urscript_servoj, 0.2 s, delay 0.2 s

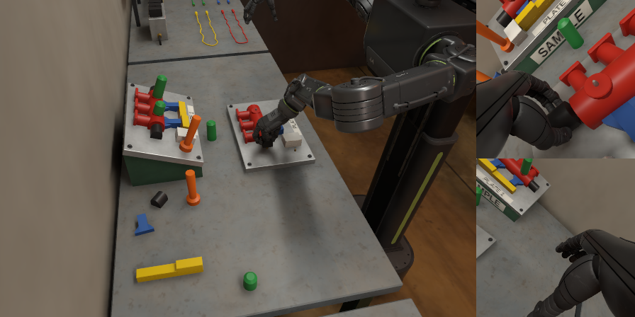R joints 145 92 -122 132 -99 81 -139, 411 -341 276, 0 0 -100, 100 0 0, 81, tips 13 -10 103, 18 89 104, 3 90 105, -11 90 102, -24 88 86. L joints 93 24 -117 118 42 -74 110, 465 32 52, 0 0 -100, -100 -1 0, 26, tips 12 -20 104, 20 -59 105, 5 -59 105, -8 -35 47, -18 -34 43. Torso joints 740. Base. Camera 697 840 749, -13 -72 -68, -99 17 0
servoj([2.5393, 1.6011, -2.1234, 2.2997, -1.7356, 1.4055, -2.4292]) # right
rq_move(0) # right
set_thumb([0.013, -0.010, 0.103]) # right
set_index([0.018, 0.089, 0.104]) # right
set_middle([0.003, 0.090, 0.105]) # right
set_ring([-0.011, 0.090, 0.102]) # right
set_little([-0.024, 0.088, 0.086]) # right
servoj([1.6305, 0.4165, -2.0474, 2.0557, 0.7255, -1.2916, 1.9150]) # left
rq_move(171) # left
set_thumb([0.012, -0.020, 0.104]) # left
set_index([0.020, -0.059, 0.105]) # left
set_middle([0.005, -0.059, 0.105]) # left
set_ring([-0.008, -0.035, 0.047]) # left
set_little([-0.018, -0.034, 0.043]) # left
set_torso([0.740])
set_base([0.000, 0.000, 0.0000])

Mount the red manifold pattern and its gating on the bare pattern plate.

servoj([2.5325, 1.6071, -2.1300, 2.3059, -1.7472, 1.3980, -2.4269]) # right
servoj([1.6432, 0.3747, -2.1023, 2.0310, 0.7184, -1.2628, 1.9705]) # left
rq_move(218) # left
set_thumb([0.014, -0.038, 0.099]) # left
set_index([0.019, -0.050, 0.103]) # left
set_middle([0.005, -0.051, 0.102]) # left
set_little([-0.018, -0.034, 0.044]) # left
set_torso([0.744])
set_base([0.000, 0.000, -0.0002])
